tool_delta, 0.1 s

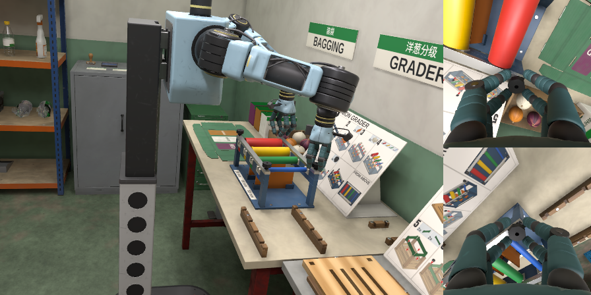R 353 465 1175, 0 100 0, -45 0 -89, 17, tips 19 -17 131, 19 17 131, -19 17 131, -19 -17 131. L 282 464 1487, 0 100 0, -58 0 81, 17, tips 19 17 131, 19 -17 131, -19 -16 131, -19 16 131. Base. Camera 620, 3 35 94, 100 -10 0

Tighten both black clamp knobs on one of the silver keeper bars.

R500500500500500501498t500503500i500497500m500497500r500503500 L499500500500500501498t500497500i500503500m500503500r500497500 B500500500
